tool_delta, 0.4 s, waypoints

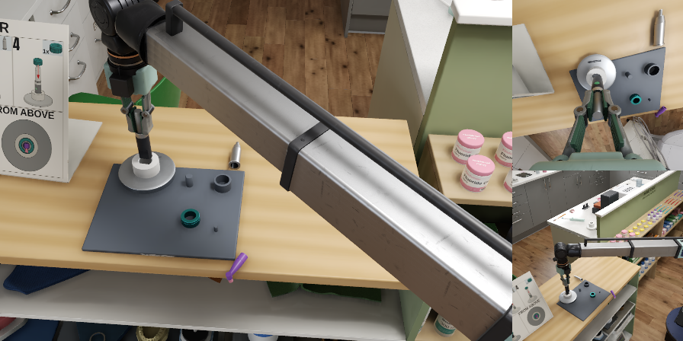R -200 622 759, 0 100 -1, 96 -1 -26, 14. Camera 762, 1 70 72, 100 -2 0

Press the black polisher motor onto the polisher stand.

R500497504500500497486
